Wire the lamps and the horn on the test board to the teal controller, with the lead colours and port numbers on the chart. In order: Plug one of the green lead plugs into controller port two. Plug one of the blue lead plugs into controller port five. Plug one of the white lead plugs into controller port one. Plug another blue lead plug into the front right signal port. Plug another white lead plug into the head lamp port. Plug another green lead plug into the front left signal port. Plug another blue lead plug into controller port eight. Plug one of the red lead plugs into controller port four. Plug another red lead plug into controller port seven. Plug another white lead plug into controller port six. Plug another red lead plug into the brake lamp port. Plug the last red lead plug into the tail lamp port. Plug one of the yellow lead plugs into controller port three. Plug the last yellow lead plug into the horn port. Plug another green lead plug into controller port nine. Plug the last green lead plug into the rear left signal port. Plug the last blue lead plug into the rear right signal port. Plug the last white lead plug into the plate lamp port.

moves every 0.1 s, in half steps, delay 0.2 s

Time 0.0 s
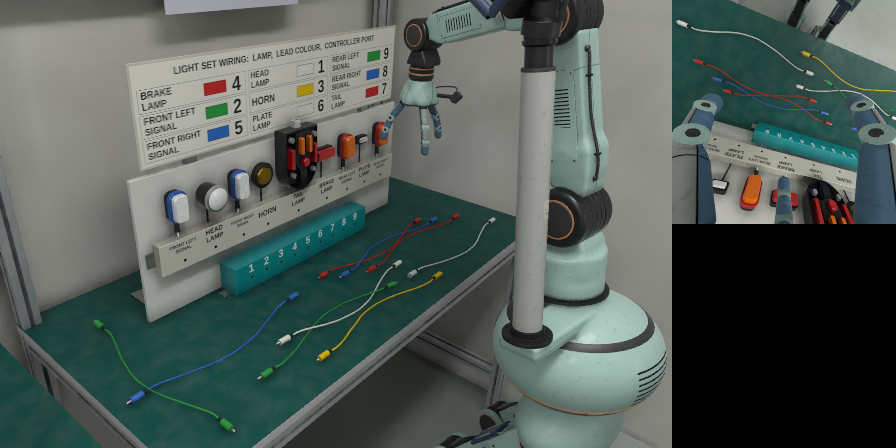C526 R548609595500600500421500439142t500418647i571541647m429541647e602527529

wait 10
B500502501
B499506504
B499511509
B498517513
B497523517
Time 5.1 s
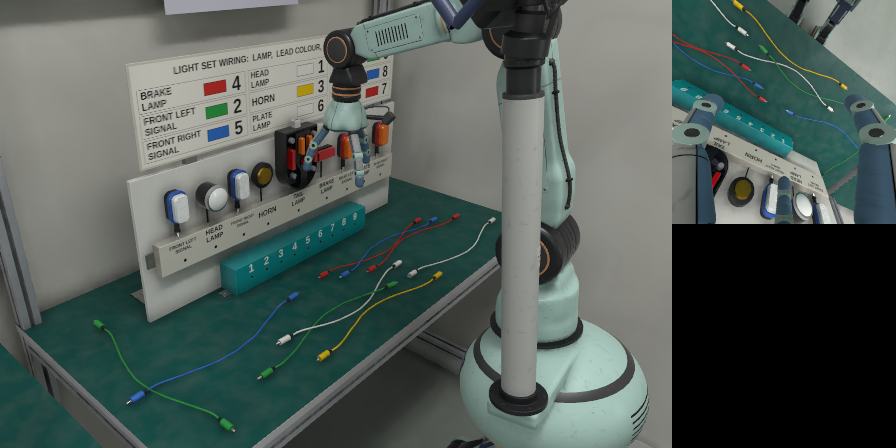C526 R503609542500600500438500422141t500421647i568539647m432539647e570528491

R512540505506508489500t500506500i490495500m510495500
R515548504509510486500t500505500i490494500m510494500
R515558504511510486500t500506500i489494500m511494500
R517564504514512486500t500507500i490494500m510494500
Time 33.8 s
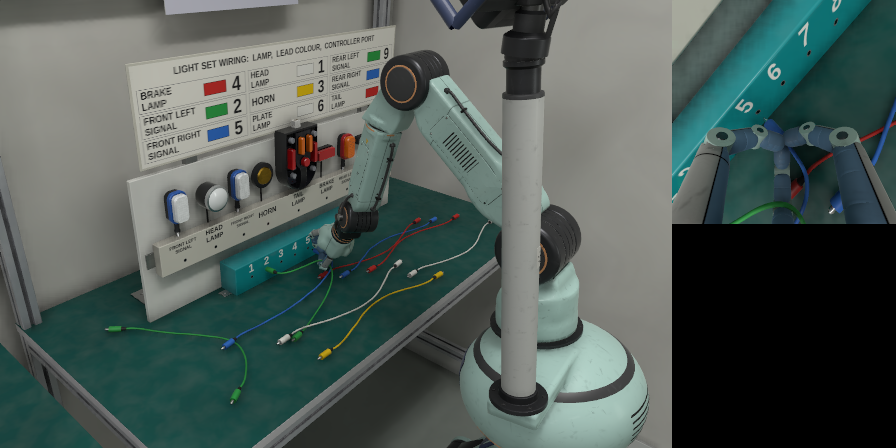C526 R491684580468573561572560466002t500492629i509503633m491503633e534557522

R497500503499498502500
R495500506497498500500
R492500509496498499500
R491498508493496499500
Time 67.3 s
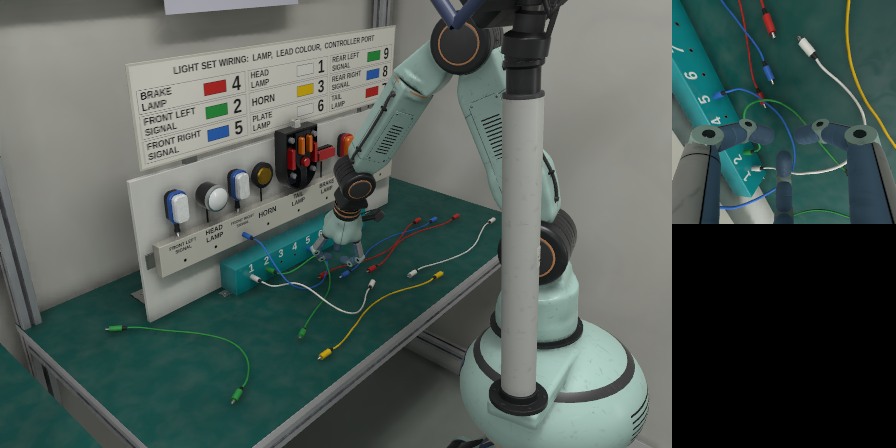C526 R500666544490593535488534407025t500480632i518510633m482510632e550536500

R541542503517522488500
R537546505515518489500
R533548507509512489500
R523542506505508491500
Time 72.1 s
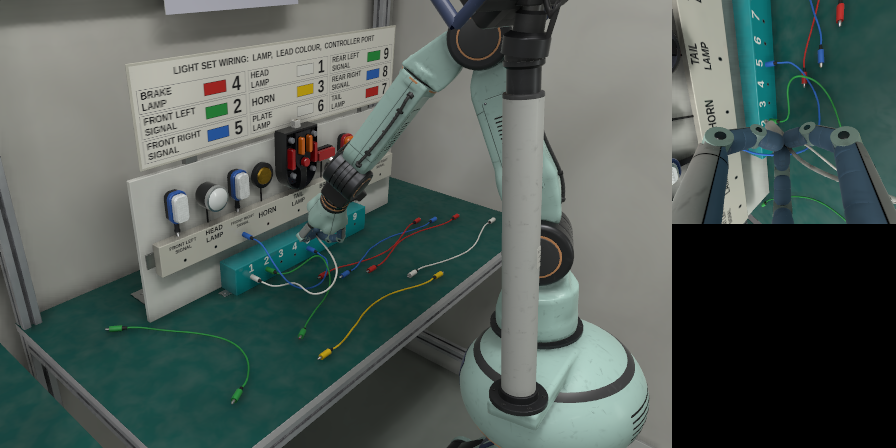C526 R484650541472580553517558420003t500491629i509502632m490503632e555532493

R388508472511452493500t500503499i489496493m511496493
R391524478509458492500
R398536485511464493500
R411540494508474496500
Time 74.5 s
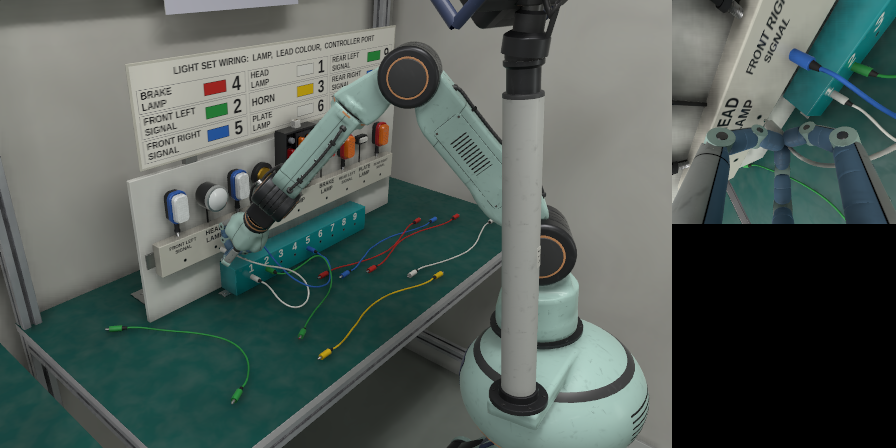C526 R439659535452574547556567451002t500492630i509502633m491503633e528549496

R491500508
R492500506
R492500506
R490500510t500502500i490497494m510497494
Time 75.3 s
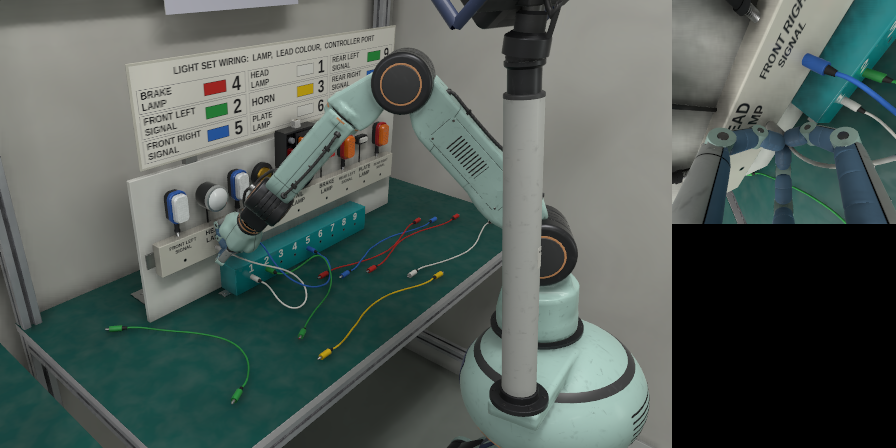C526 R435659538452572550555569453002t500493630i509503634m491504633e525552496

R484498516t500502499
R483500517
R499502502
hold
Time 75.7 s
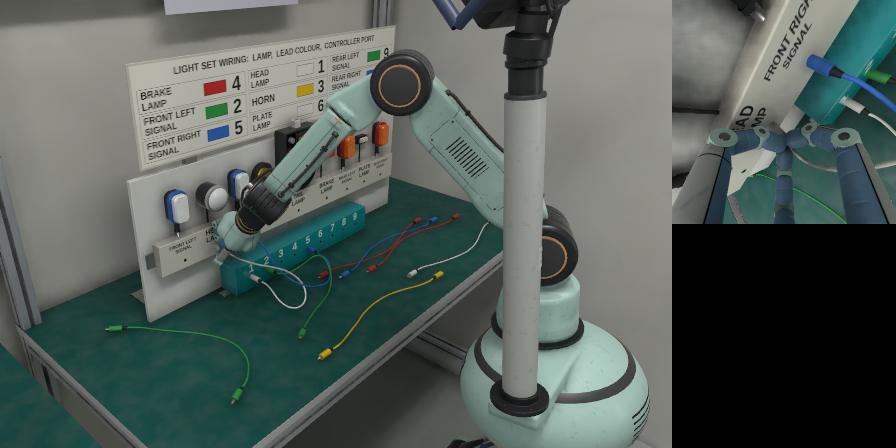C526 R434659538452572550555569453003t500494629i509506634m490507633e525552496

Rm512493492
hold
hold
hold
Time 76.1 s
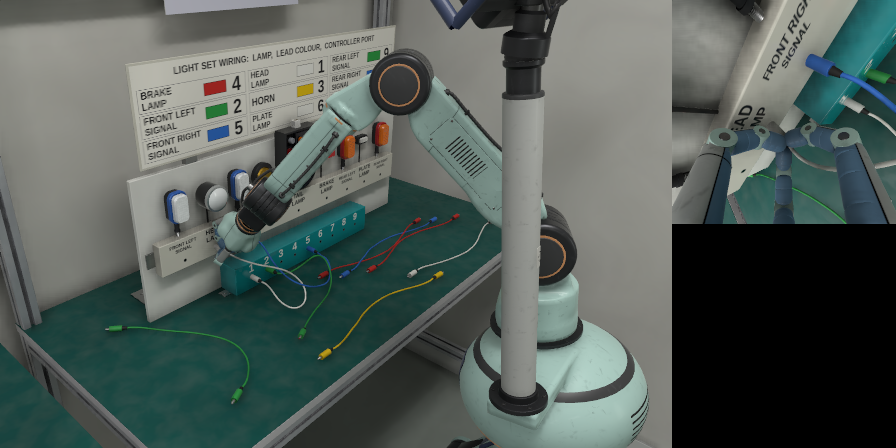C526 R434659538452572550555569453002t500494629i509504634m490505633e525552496

R503498503
R507498498
Ri488494491
R504498498
Rt500502499i489496492m511496493
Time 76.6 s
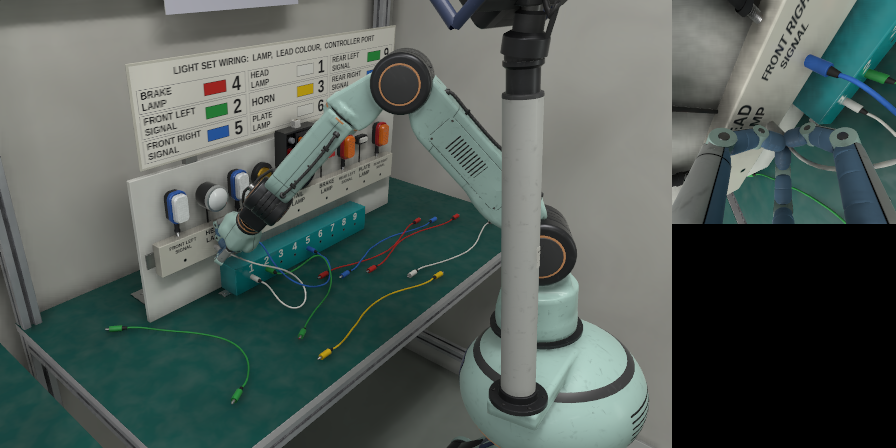C526 R435659538452572550555569453002t500493630i508503634m490504633e525552496

Ri488495492m512495492
Rt500503498i488495491
R505500497t500500499i493498494m507498494
R508500494t500493501i502504497m499503497
R510498490t500488503i509508499m492507499
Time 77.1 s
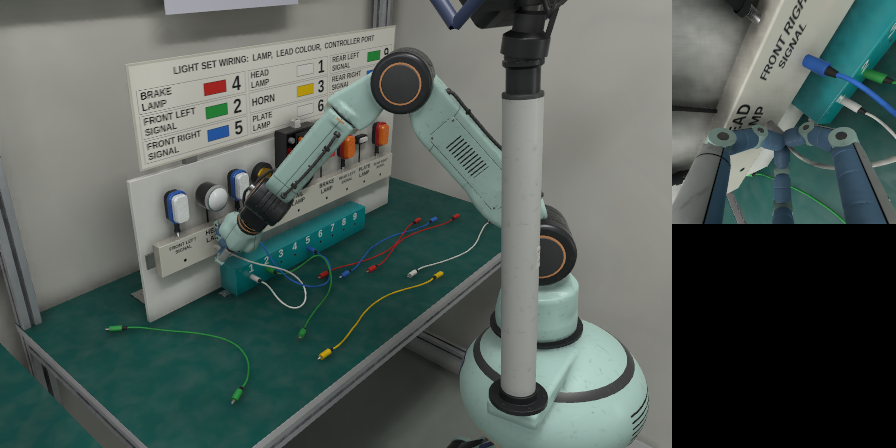C526 R435659538452572550555569453001t500492631i508502634m491503634e525552496

R512496489i510509500m491508500
R512496489t500493501
R512494489i504502500
R517486486m499501500
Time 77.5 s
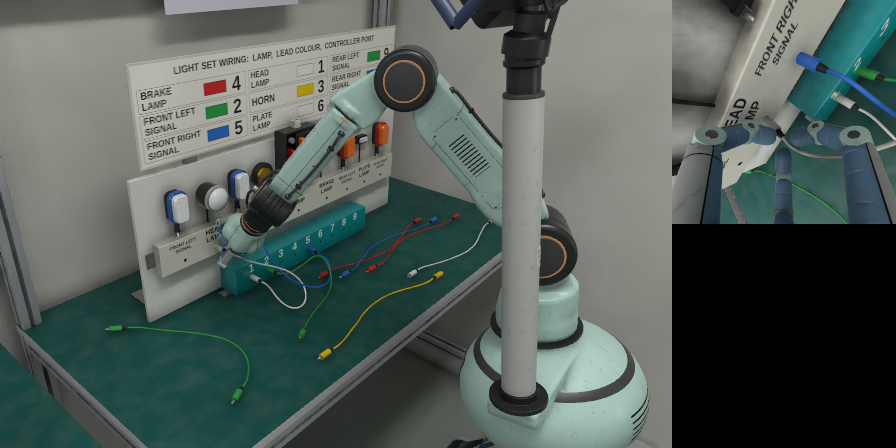C526 R437658536452572550554570453021t500481633i516509633m484509633e526550495

R523474478
R537462468501496498500
R548456461501488496500
R554474469502472488500
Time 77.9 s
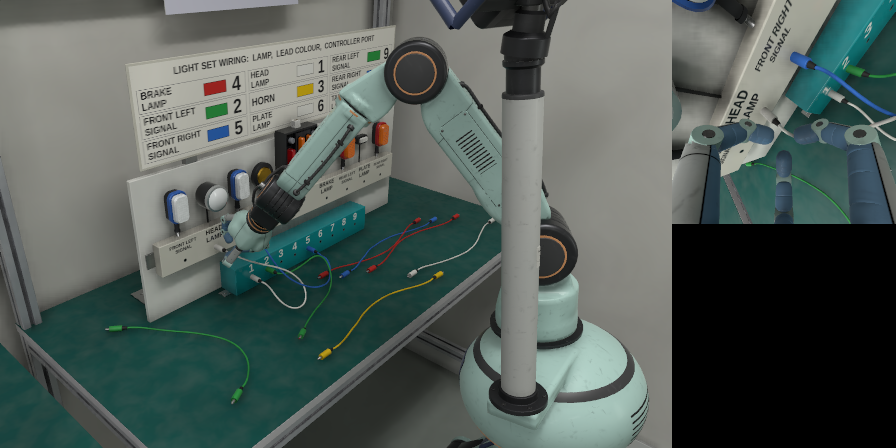C526 R442654532452572550555570454025t500479632i518510632m482510633e530547493

R553500479503456481500
R547512487504450480500
R545516490504448480500
R542518493504446480500
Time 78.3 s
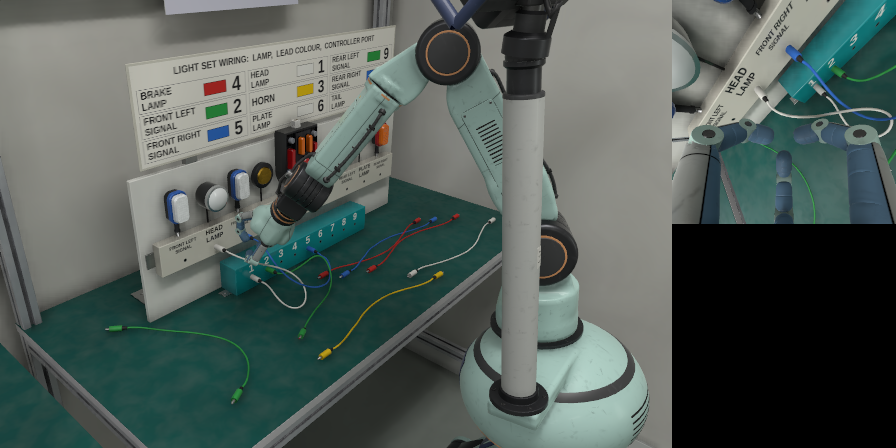C526 R453650525448576539571564471025t500479632i518510632m482510633e542538492

R539520493503446481500
R536520494501450483500
R534522494501452486500
R534522494502450488500
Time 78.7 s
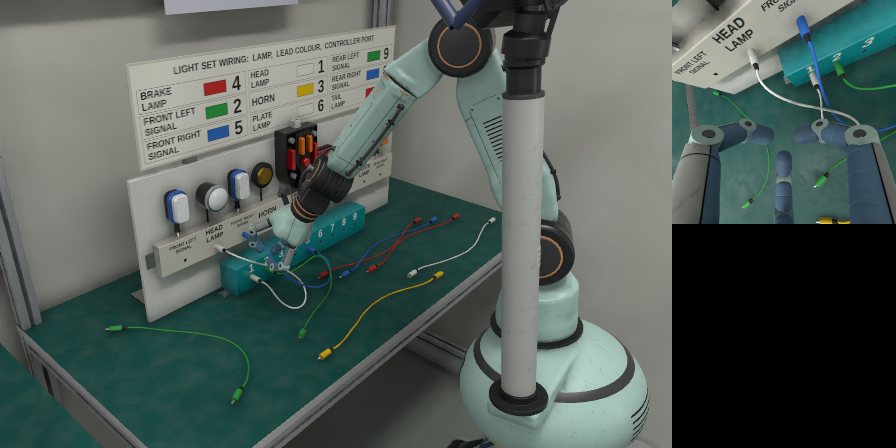C526 R462654523447582520584553505025t500479632i518510632m482510633e548536495

R535524495501446493500
R535526495499444494500
R536528494498444493500
R535528495496444492500
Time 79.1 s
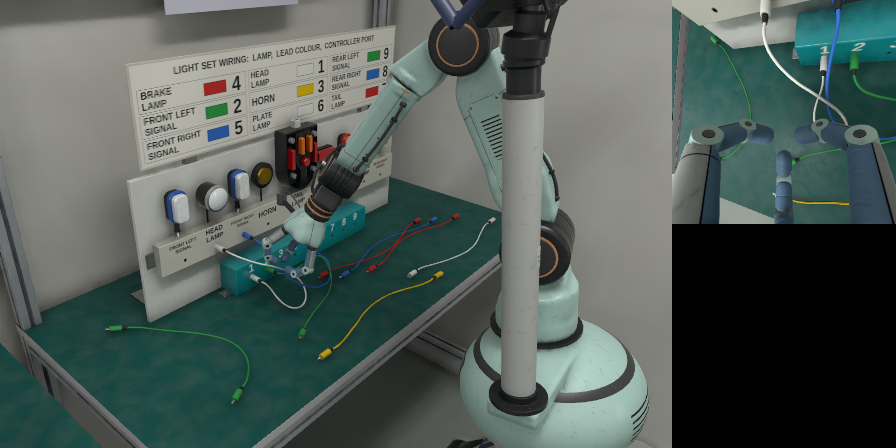C526 R470659521449586500580547538025t500479632i518510632m482510633e550536498

R532528496496444492500
R532532496494444492500
R534534494492444494500
R532536493489446494500
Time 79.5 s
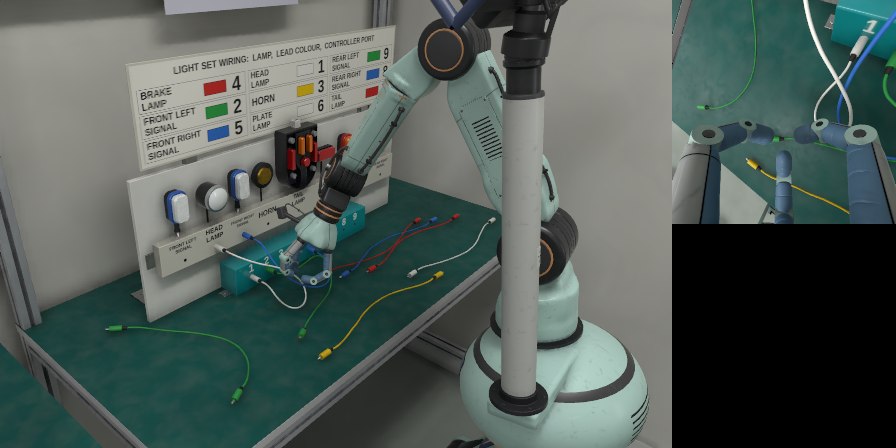C526 R478665519459589478559544568025t500479632i518510632m482510633e547539504

R530540491488448493500
R526546490488458493500
R520554488488470493500
R511550486491484492500
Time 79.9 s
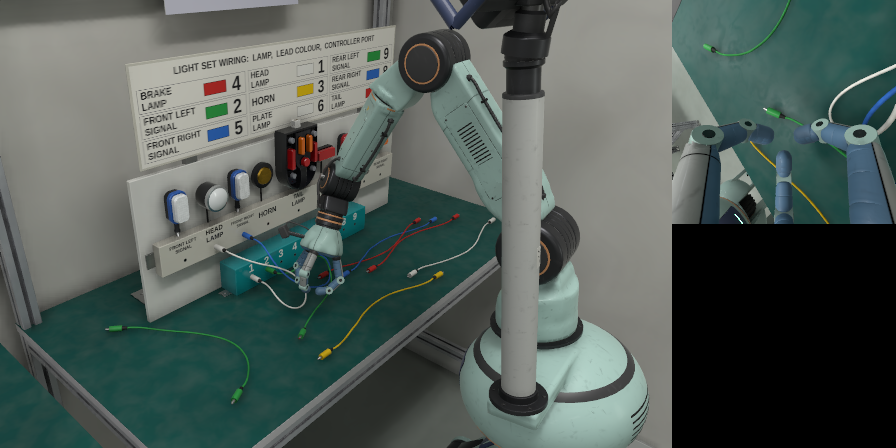C526 R484673517475588460533547582025t500479632i518510632m482510633e540546512

R504540485
R499522489498498499500
R498508496
hold
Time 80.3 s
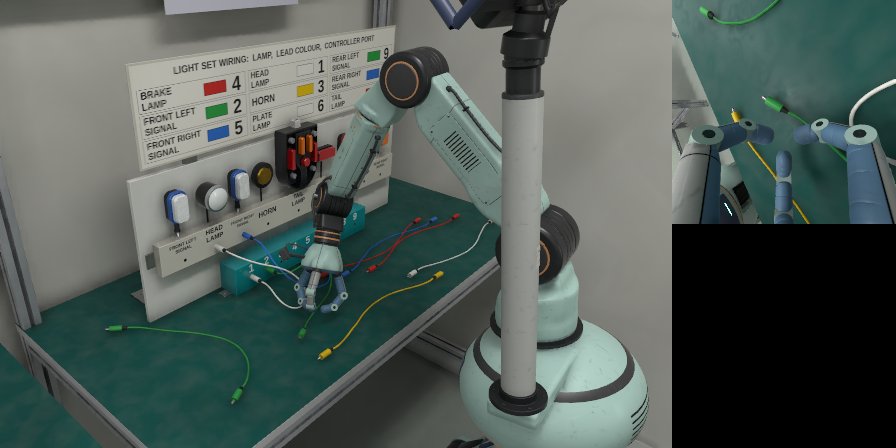C526 R488684513486586451523551583025t500479632i518510632m482510633e533555518

R500500500
hold
R494502492501496498500
R483508480501492498500
R476514472500488500500
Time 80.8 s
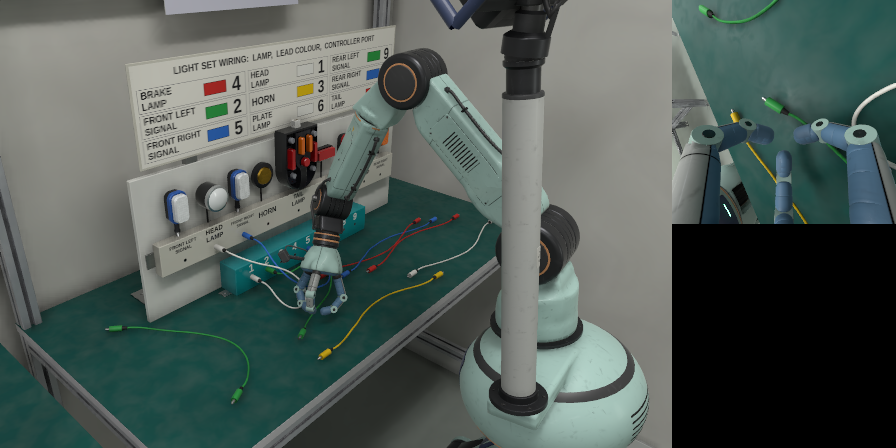C526 R487684513486586451523552583025t500479632i518510632m482510633e532555518

R473518470500486500500
R478522476500488500500
R486524486500492500500t500503500i498499500m502499500
R494520492t500505500i496498500m505497500
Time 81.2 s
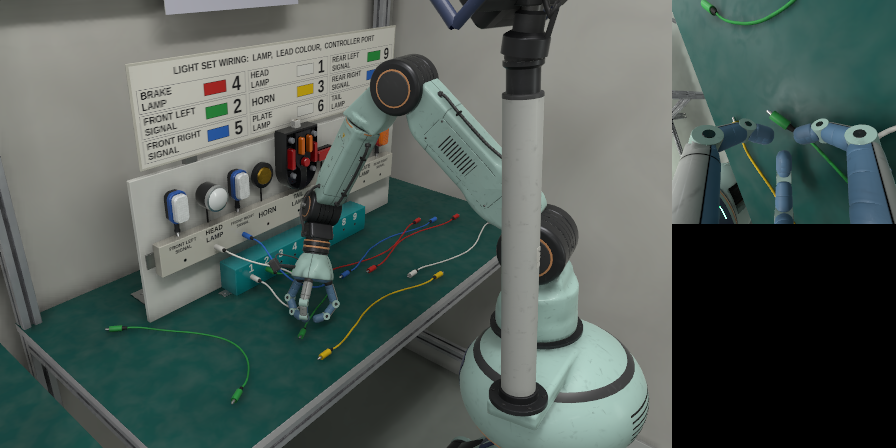C526 R483687508491586450516551584025t500479632i518510632m482510633e528559516

R497514497t500505500i496498500
Rt500504500i496498500m505497500
R502502501t500504500i496498500m505497500
Rt500499500i496498500
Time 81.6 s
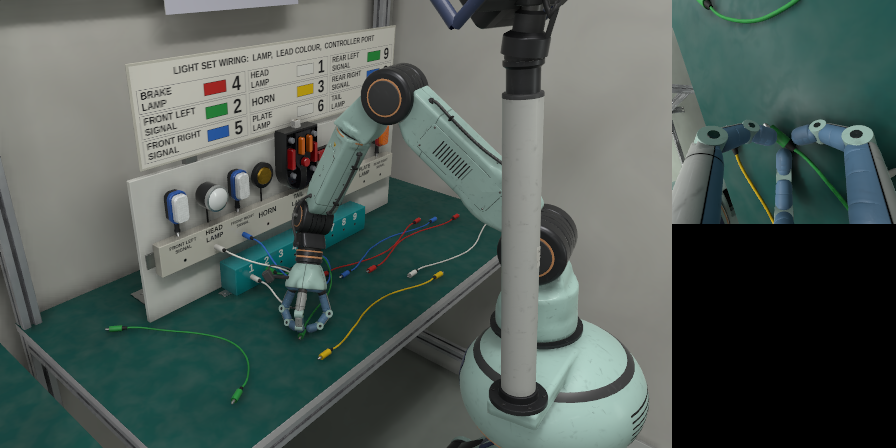C526 R481691505493586450513551585018t500484632i515509633m486508633e524562516

Ri496498500m505497499
R500504500i496498500m500500499
Ri496498500
Rt500501500i498499498m503499498
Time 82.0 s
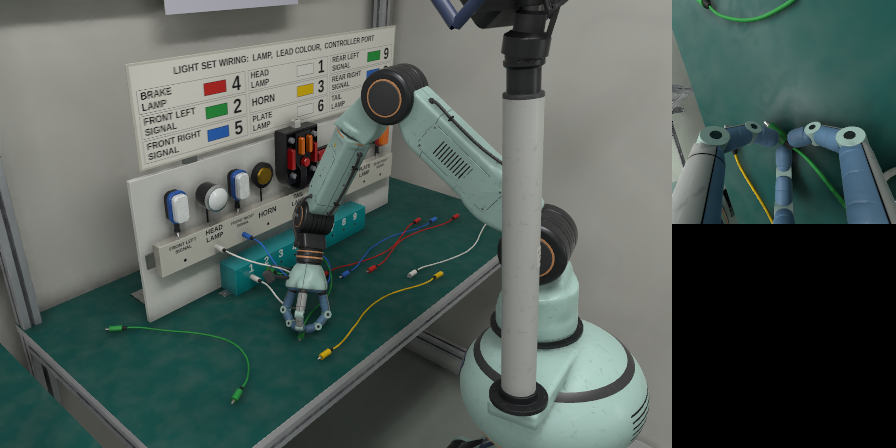C526 R481691506492586450513551585011t500484632i511506633m490506633e524562516

Rt500504499i496498497m506497497
R500498497
R500492497i496498497
R500476500m505497497
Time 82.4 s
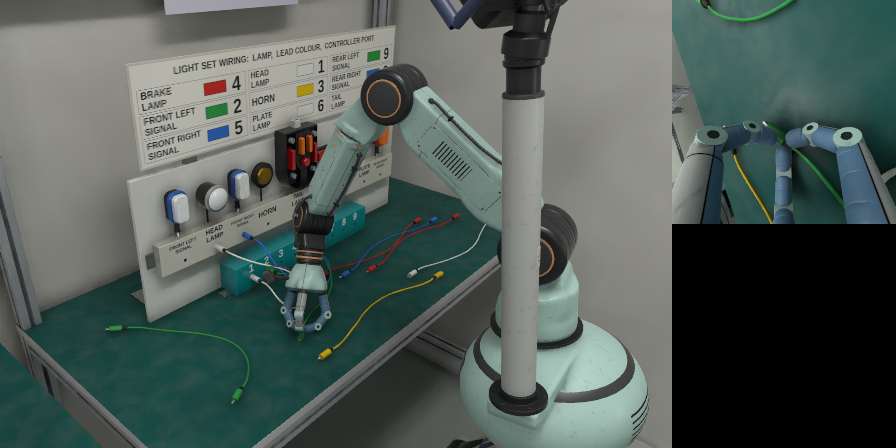C526 R481692506492586450513551585010t500484632i510505633m490506633e524562516

R500456500i494498496m506497496
R500460500t500503499i493497496m508497496
hold
Rm508497495
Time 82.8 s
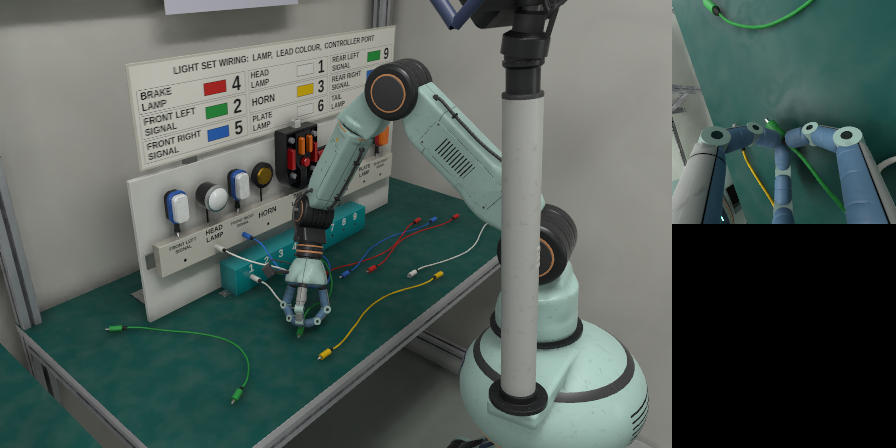C526 R481686505492586450513551585006t500487631i510505632m491504632e527559514

Ri492497495
Rt500502500
Rm508497495
hold
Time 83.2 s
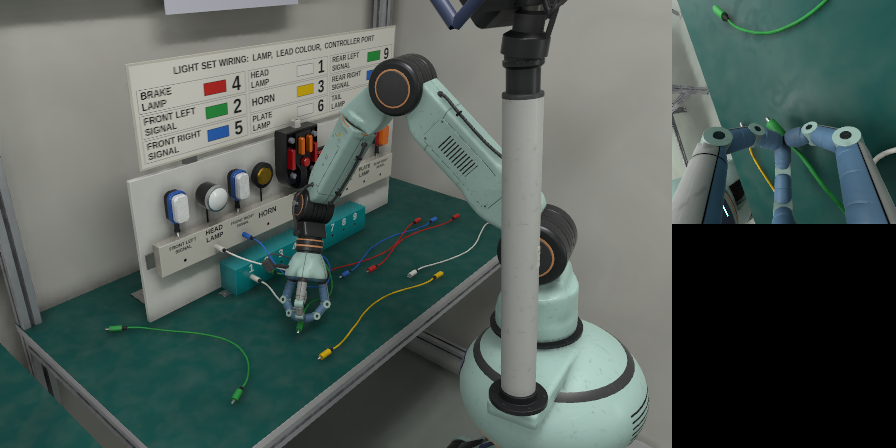C526 R481684505492586450513551585004t500490630i510504633m491503633e528557514

Rm509497495
Ri492497495
hold
Rt500501500i491498495
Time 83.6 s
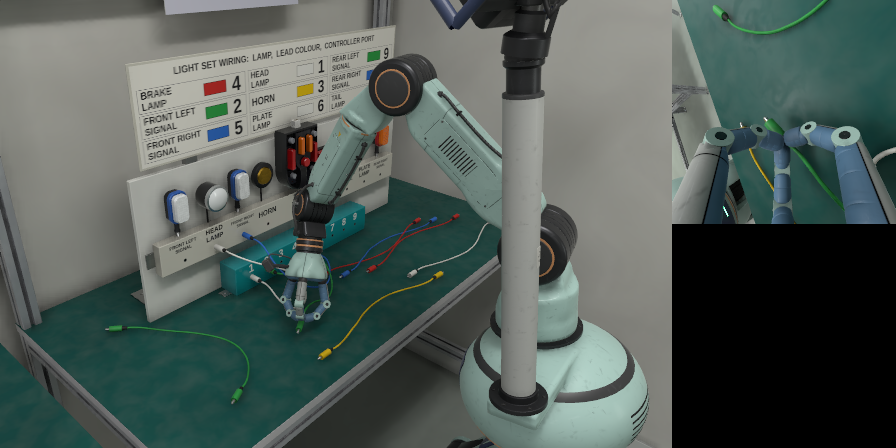C526 R481684505492586450513551585003t500491629i510503633m492503633e527557514

Ri491498495
hold
hold
hold
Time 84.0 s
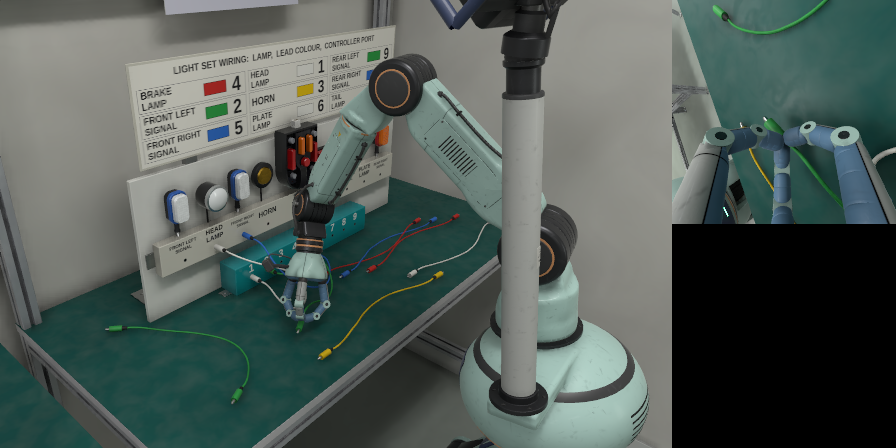C526 R481684505492586450513551585002t500491630i510503633m492502634e527557514

hold
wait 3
R501482511
R502462523
R502440533502500501500
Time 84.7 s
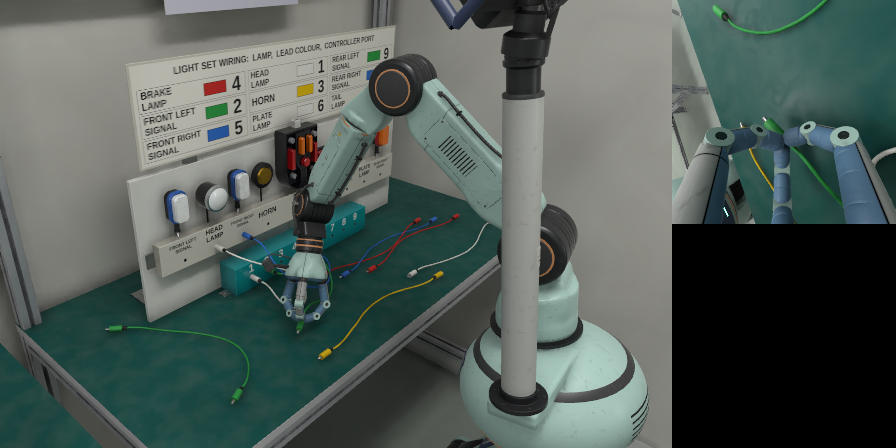C526 R481684505492586450513551585002t500491630i509503633m492502634e527557514

R498426537503506505500
R483426530505524512500
R467434514506542515500
R462448505504552514500
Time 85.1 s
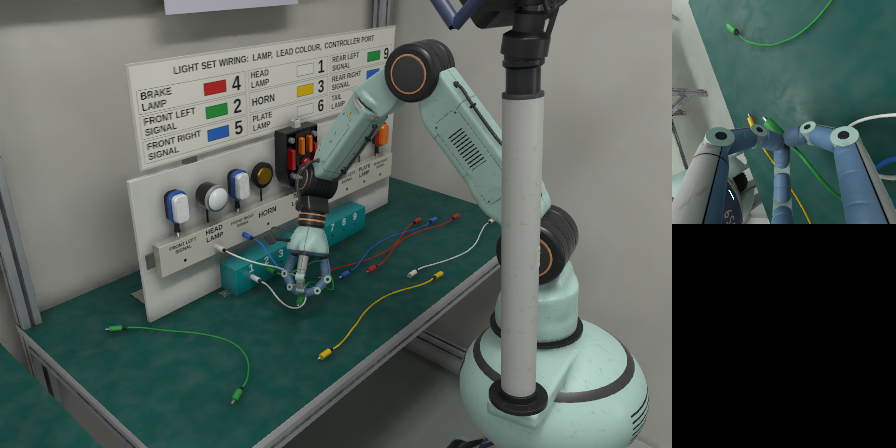C526 R480670513487587452516550585002t500491630i509503633m492502634e534551513

R462458499501556514500
R463468498500556513500
R460474498500556510500
R459478497498558509500t500502500i491497494m510497493
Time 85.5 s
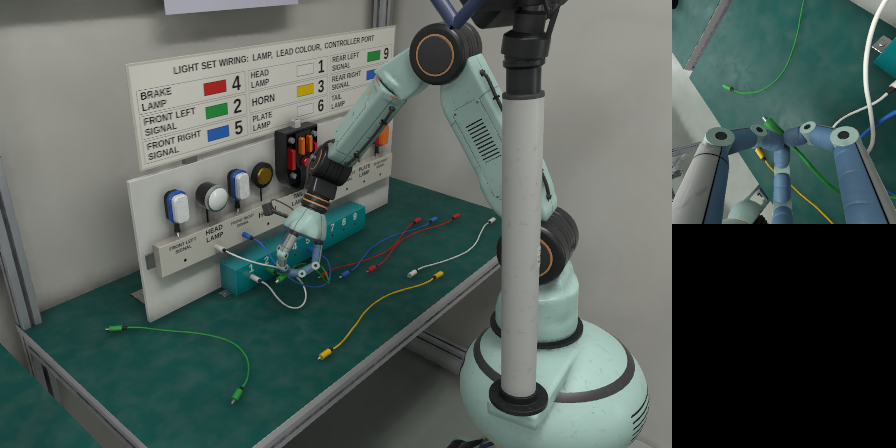C526 R471659514461585464542551575002t500491630i509503633m492502634e544541507

R458480494496558507500i490497493m511496493
R455482494495558506500t500503499i489496492m512496492
R454486496493558505500i488496492m512495491
R453490494493556502500
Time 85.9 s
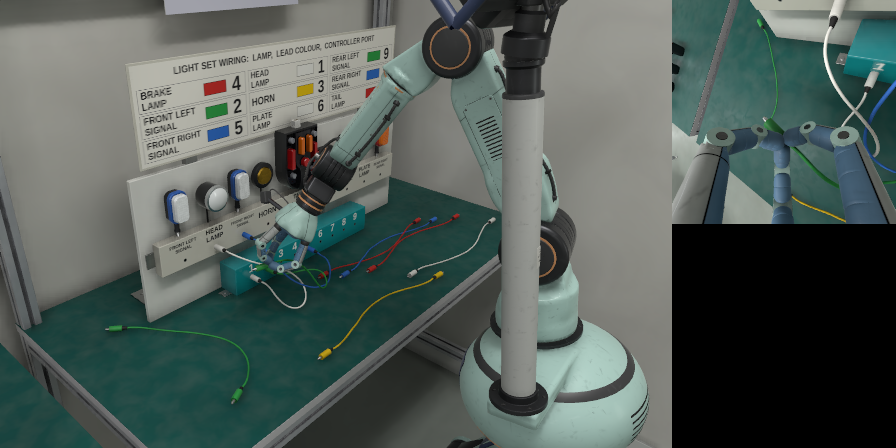C526 R462654514444582484567556549002t500492630i509503633m492502634e548537501

R451492493492556501500t500503499
R450494495490556502500t500502499i489497492m511496492
R450498498489556504500t500502500i490497494m510497493
R449502499489558507500t500501500
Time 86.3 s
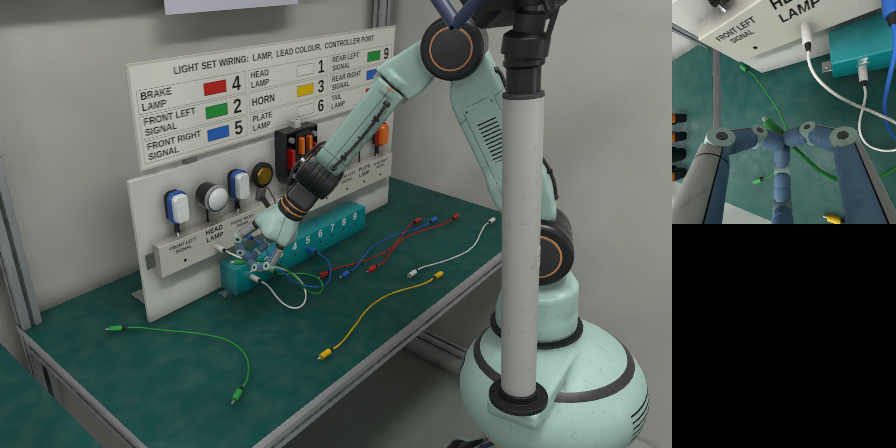C526 R451652514441580504580559512001t500492630i509503634m492502634e545537496

R446504499491556508500
R442508501491554511500t500502499i489497492m511496492
R441514503491552511500i490497493m510497493
R442520507494542508500m511496492
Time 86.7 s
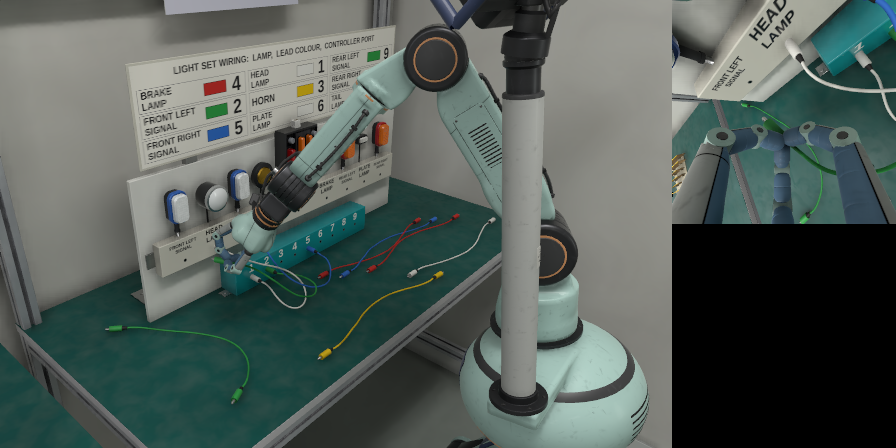C526 R440653514443579523574562473002t500492630i509502634m492502634e538541492

R446522512495530506500t500503499i489496492m512496492
R459520515496516505500t500502499i490497493m510497493
R473514514500506503500
R487506510
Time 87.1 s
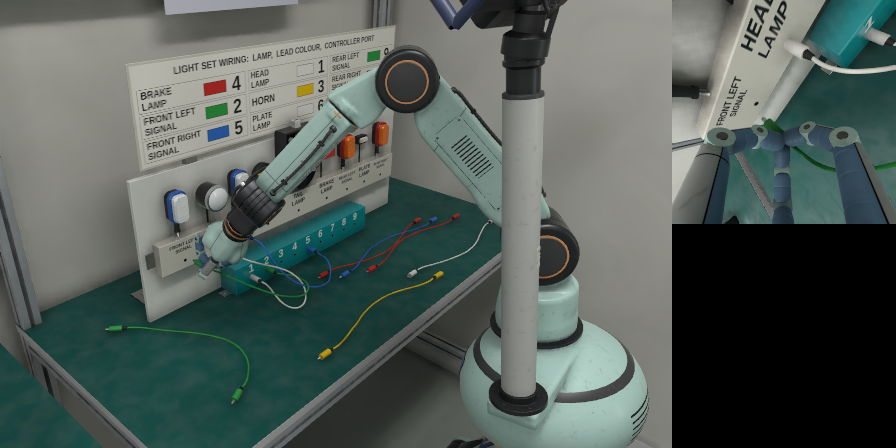C526 R428658516447577535559563450001t500492630i509502634m492502634e526550490

hold
R500500500
hold
hold
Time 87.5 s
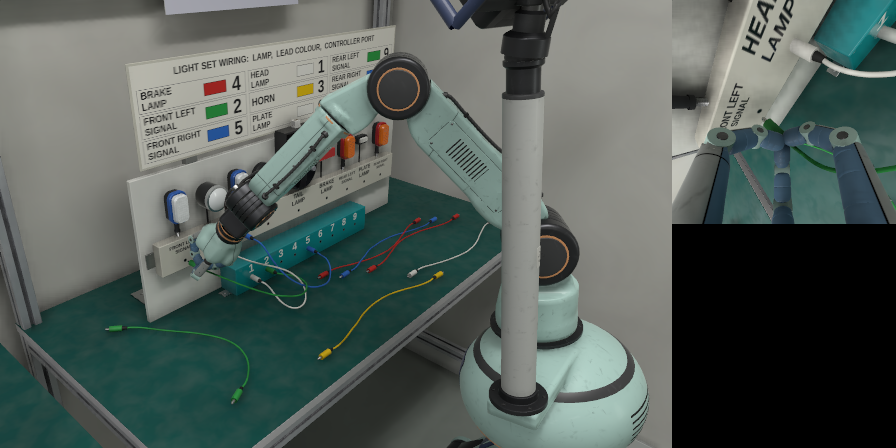C526 R425659518447577536558564450001t500492630i509503634m492502634e523553491

hold
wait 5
R496500502501504496500
R493500505503508490500
R491500505503508487500
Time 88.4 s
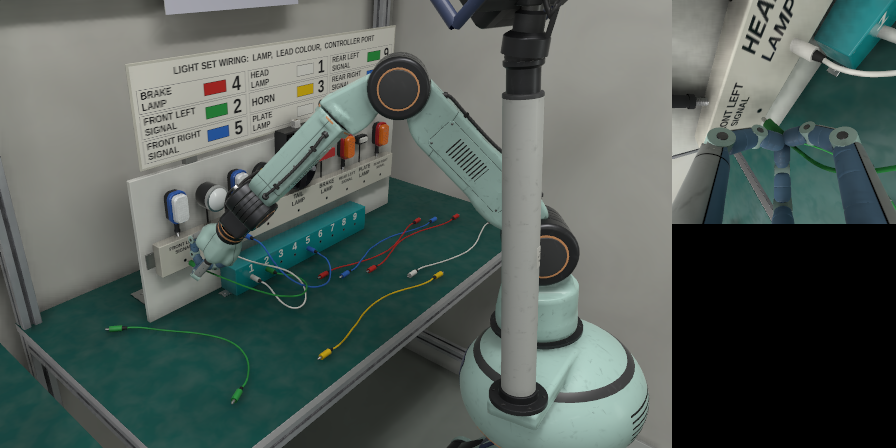C526 R425659518447577536558564450001t500492630i509503634m492502634e523553491

R492500506
R492500506500502497500
R491498508
R491498508
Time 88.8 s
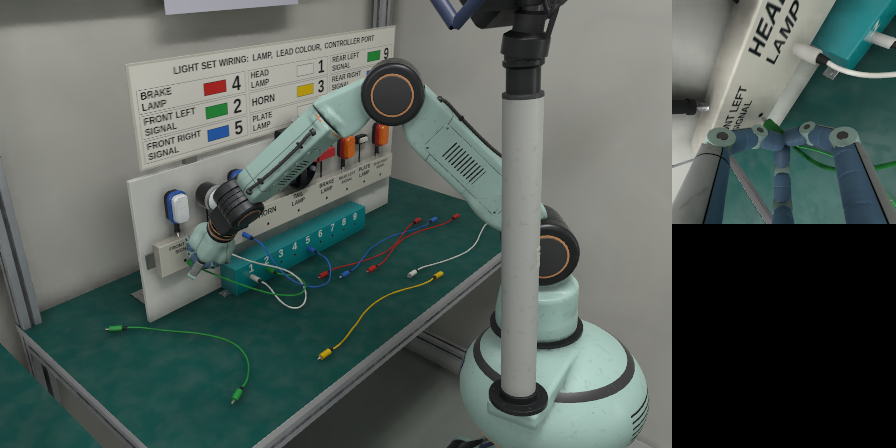C526 R423659519454580540560561448001t500492630i509503634m492502634e520555490

R492500509
R490500510m511496493
R488500511t500503499i489496492m512495492
R488502511i488495491m513494491
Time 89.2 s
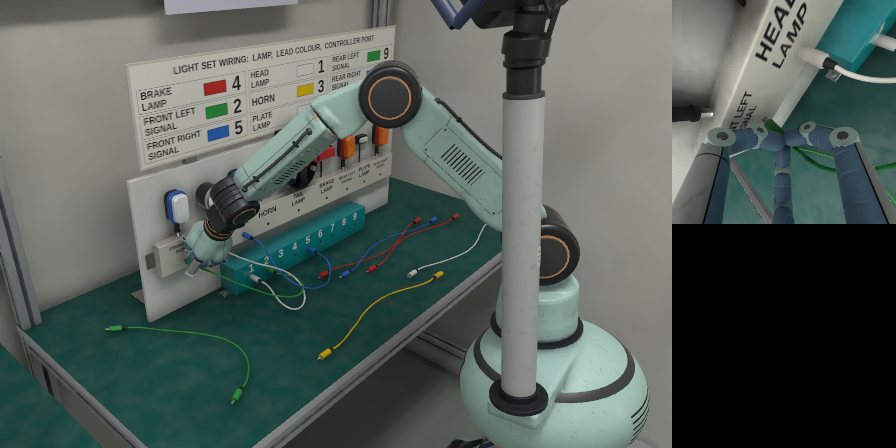C526 R422659520455580540560560448002t500492630i509503634m492503634e519556490

R487502513
R484502516i487494491
R483502517
R499502502500500500500t500502499
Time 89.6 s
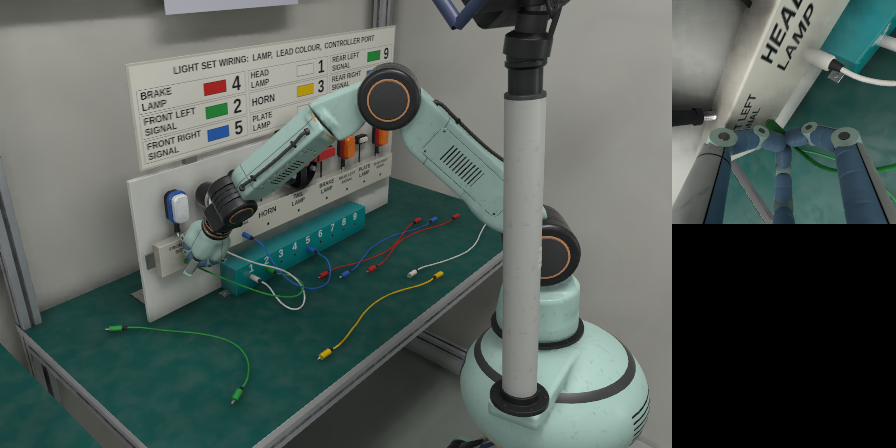C526 R421659521455580540560560448002t500493630i510504634m492504634e519557491

R499502502
hold
hold
hold
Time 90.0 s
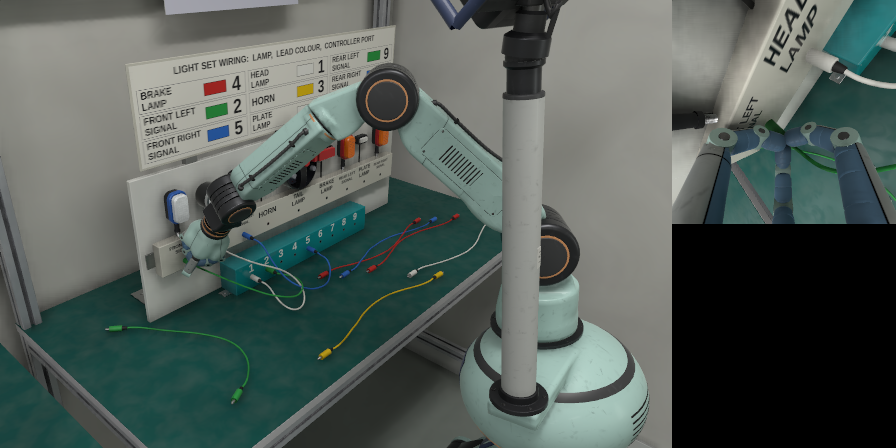C526 R420659522455580540560560448001t500493630i509504634m491504634e518557491

hold
R503500500
R507500498
R505500497m514494490
Rm513495491
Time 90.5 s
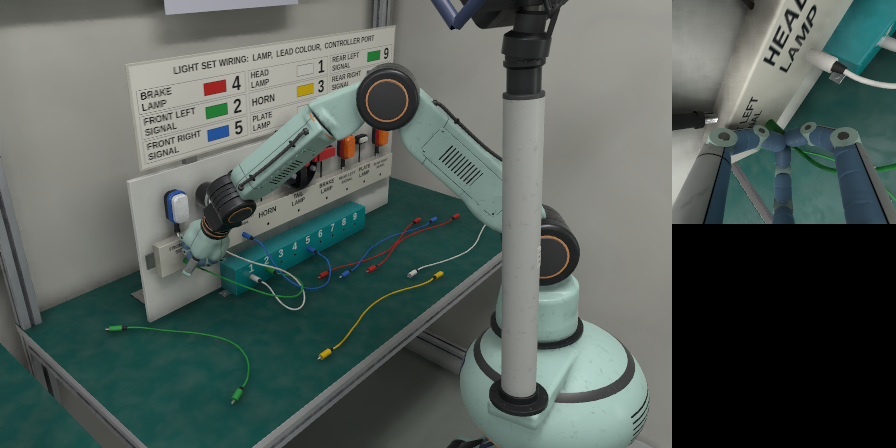C526 R421659521455580540560560448001t500493630i509503634m491503634e519557491

R504500498t500504498m514495490
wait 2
R507500495t500500499i492498493m508498493
R509500492t500493501i502504496m498504496
R510498490t500488502i508508498m492508498
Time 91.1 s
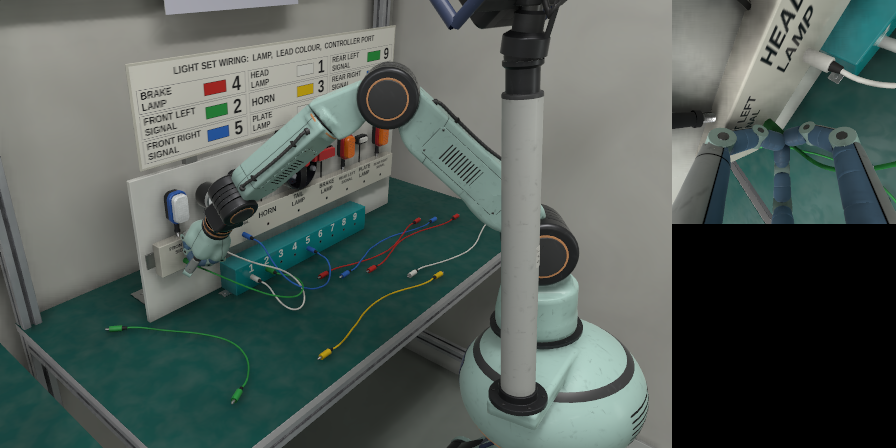C526 R421659521455580540560560448001t500492631i509502634m491502635e519557491

R510496490t500489502i510509499m490508499
R512496489t500493501
R515494489i504502501
R517484486
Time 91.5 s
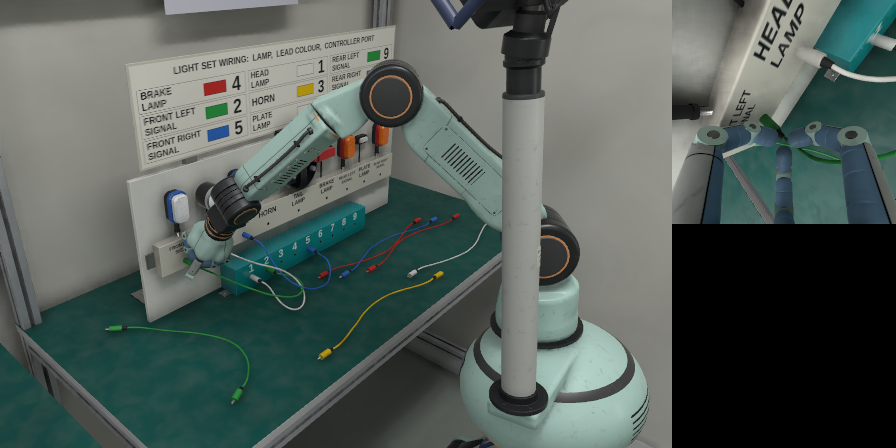C526 R423659520455580540560560448017t500482632i514508632m486508632e520555490

R523474485
R542464490501496498500
R563466503504490495500
R579482527506474492500
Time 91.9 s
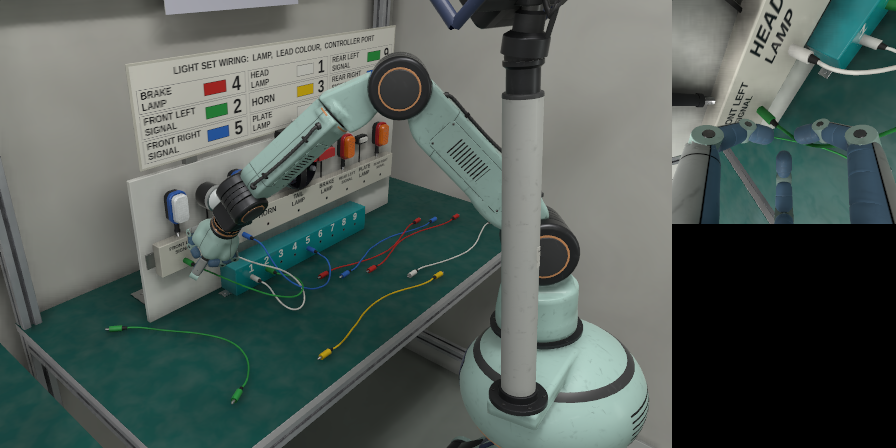C526 R427655517455580540560560448025t500479632i518510633m482510632e524551489

R590504548510460488500
R595516558510452488500
R592520558507450488500
R590524561507450488500
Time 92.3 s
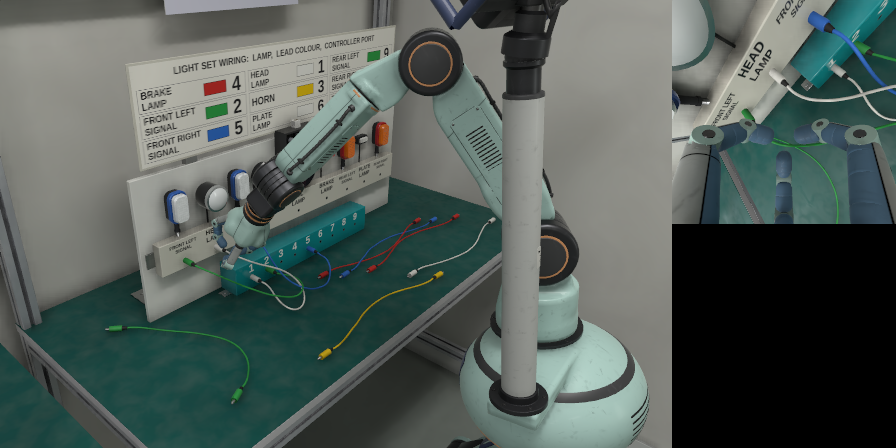C526 R443651522452580535572559463025t500479632i518510633m482510632e537542492

R588526563506450489500
R590528564504452493500
R589530566504454495500
R586530566504454498500
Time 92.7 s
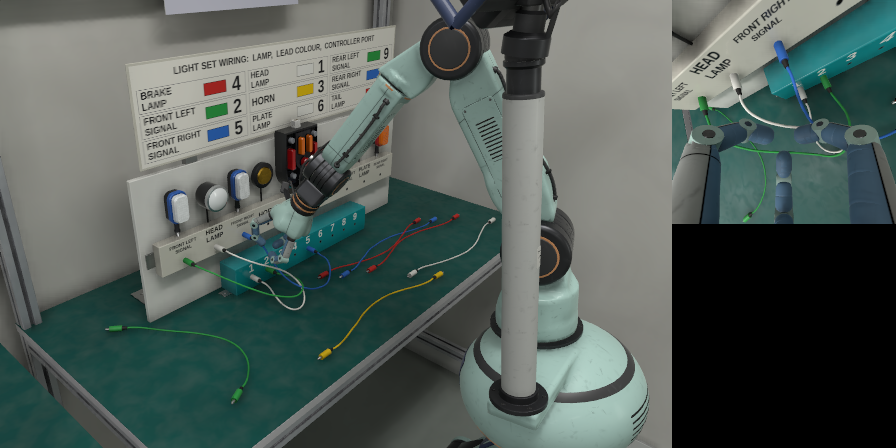C526 R463656535448583520584553498025t500479632i518510633m482510632e547537499

R584532565500454497500
R583532566498454496500
R580534566495452496500
R580536566492450494500
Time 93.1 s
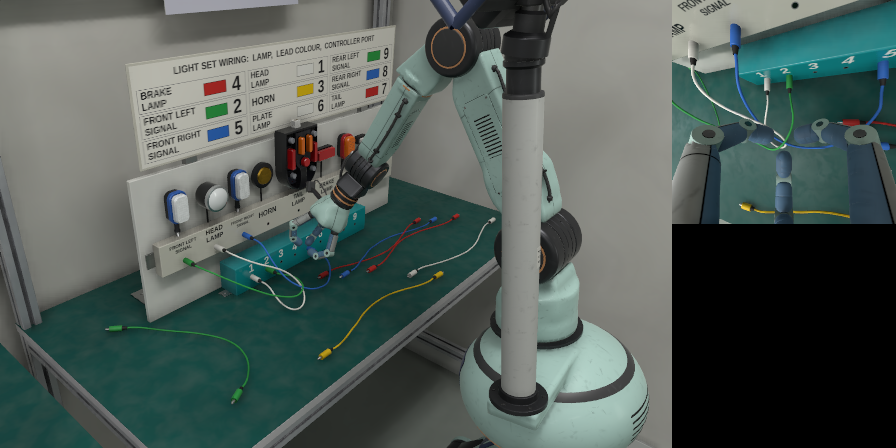C526 R483662549446584502581552529025t500479632i518510633m482510632e552539511

R580538566492450491500
R577542561492452491500
R571544556490456490500
R557546544492468491500
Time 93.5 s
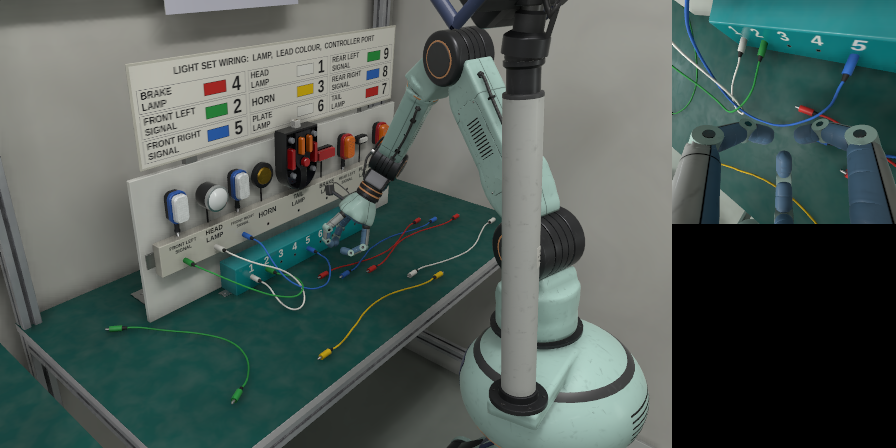C526 R501670562453586479567551554025t500479632i518510633m482510632e554548528

R541544532494480492500
R523536516494490495500
R511528506
R503516500498502499500
